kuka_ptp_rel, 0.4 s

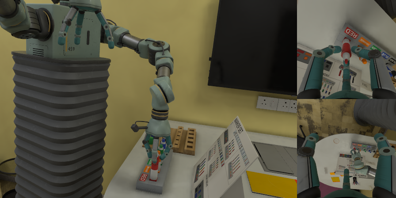R joints 113 52 -80 119 -114 135 112, 377 -243 516, 0 0 -100, 0 100 0, 142, tips 0 -82 147, 71 41 147, -71 41 147. L joints 81 -2 -117 59 -105 73 -146, 544 -30 125, 0 0 -100, -99 13 0, 31, tips 0 23 147, 20 -12 146, -21 -12 147. Torso joints 487. Base. Camera 957 -818 534, -50 84 -21, 85 52 9

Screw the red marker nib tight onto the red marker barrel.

L: PTP_REL {A1 -1.52, A2 0.65, A3 3.68, A4 -0.13, A5 -4.24, A6 3.08, A7 43.22}
L: GRIP(32.6)
L: SET_index({index_x 1.3, index_y 0.3, index_z 1.1})
